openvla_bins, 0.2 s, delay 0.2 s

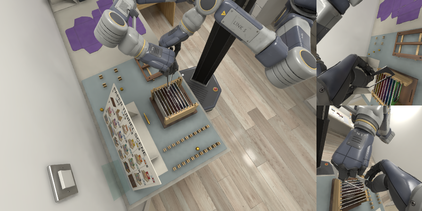R 33 -132 546, 21 34 92, 97 7 -25, 1, tips 15 39 123, 23 55 125, 6 55 125, -10 43 56, -22 42 51. L 48 -189 598, 6 63 77, 98 10 -15, 0, tips 15 -39 124, 25 -49 125, 7 -50 125, -10 -40 59, -21 -39 54. Base. Camera 813, -1 -33 -94

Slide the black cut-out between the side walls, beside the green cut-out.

118 137 142 131 148 158 55 128 125 128 128 130 128 128 130 128 128 127 131 128 127 130 129 129 128 128 128 127 0 128 128 128 128 128 128 128 128 128 128 127 127 128 128 128 128 128 128
